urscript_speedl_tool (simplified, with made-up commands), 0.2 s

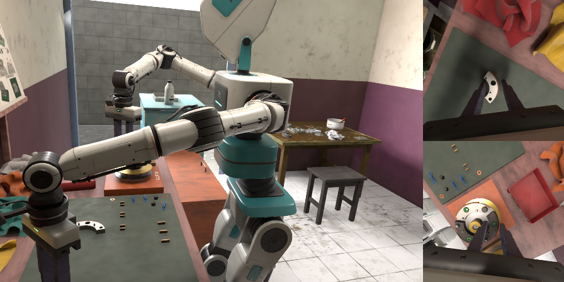R -304 391 1127, 0 100 1, -92 0 40, 35. L -282 492 524, 0 100 0, -80 0 60, 44. Base. Camera 1368, 2 29 96, 100 -7 0

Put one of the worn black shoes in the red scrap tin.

right: speedl(in_tool([-0.001, 0.000, 0.002, 0.01, 0.04, 0.00]), a=5)
right: rq_move(255)
left: speedl(in_tool([0.000, 0.000, 0.000, 0.00, 0.00, 0.00]), a=5)
left: rq_move(246)
set_base([0.000, 0.000, 0.00])
